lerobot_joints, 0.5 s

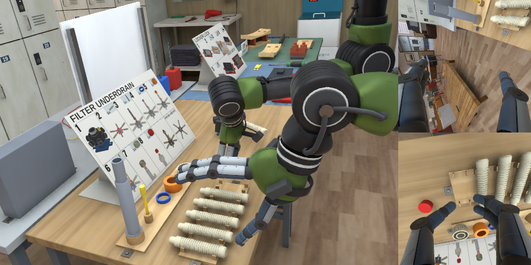R joints -22 -8 98 -31 -105 -58, 396 -142 74, 12 10 -99, 20 97 12, 31, tips 0 -25 145, 12 24 146, -12 24 146. L joints 1 -40 141 0 -84 -1, 355 225 246, 83 1 -56, -56 0 -83, 126, tips 0 75 145, 12 -74 147, -12 -74 147. Torso joints 754. Base. Camera 257 630 590, 24 -86 -45, -97 -22 -10
{"right_j1.pos": -22.5, "right_j2.pos": -7.8, "right_j3.pos": 98.2, "right_j4.pos": -30.5, "right_j5.pos": -104.7, "right_j6.pos": -57.5, "right_grip.pos": 25, "right_thumb_x.pos": 0.0, "right_thumb_y.pos": -24.7, "right_thumb_z.pos": 145.4, "right_index_x.pos": 11.5, "right_index_y.pos": 23.9, "right_index_z.pos": 146.2, "right_middle_x.pos": -11.5, "right_middle_y.pos": 23.7, "right_middle_z.pos": 146.2, "left_j1.pos": 1.0, "left_j2.pos": -40.4, "left_j3.pos": 140.6, "left_j4.pos": 0.0, "left_j5.pos": -84.2, "left_j6.pos": -0.7, "left_grip.pos": 100, "left_thumb_x.pos": 0.0, "left_thumb_y.pos": 75.2, "left_thumb_z.pos": 145.4, "left_index_x.pos": 11.5, "left_index_y.pos": -74.0, "left_index_z.pos": 146.6, "left_middle_x.pos": -11.5, "left_middle_y.pos": -74.0, "left_middle_z.pos": 146.6, "t1.pos": 753.7, "forward.pos": 0.0, "left.pos": 0.0, "turn_left.pos": 0.0}

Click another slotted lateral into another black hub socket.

{"right_j1.pos": -29.0, "right_j2.pos": -5.0, "right_j3.pos": 94.6, "right_j4.pos": -28.1, "right_j5.pos": -104.6, "right_j6.pos": -52.7, "right_grip.pos": 25, "right_thumb_x.pos": 0.0, "right_thumb_y.pos": -24.9, "right_thumb_z.pos": 145.4, "right_index_x.pos": 11.5, "right_index_y.pos": 24.0, "right_index_z.pos": 146.1, "right_middle_x.pos": -11.5, "right_middle_y.pos": 23.7, "right_middle_z.pos": 146.1, "left_j1.pos": 1.0, "left_j2.pos": -40.4, "left_j3.pos": 140.6, "left_j4.pos": 0.1, "left_j5.pos": -84.2, "left_j6.pos": -0.8, "left_grip.pos": 100, "left_thumb_x.pos": 0.0, "left_thumb_y.pos": 75.2, "left_thumb_z.pos": 145.4, "left_index_x.pos": 11.5, "left_index_y.pos": -74.1, "left_index_z.pos": 146.5, "left_middle_x.pos": -11.5, "left_middle_y.pos": -74.1, "left_middle_z.pos": 146.5, "t1.pos": 753.7, "forward.pos": -0.1, "left.pos": 0.1, "turn_left.pos": 0.0}
